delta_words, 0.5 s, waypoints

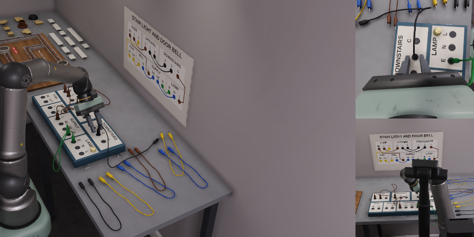R -238 1106 1399, 36 84 -39, -74 0 -68, 26. Base. Camera 1168, 5 59 80, 100 -9 0

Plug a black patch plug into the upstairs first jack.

R right 6 up 44 away 8 tipaway 7 cw 7 tipleft 5
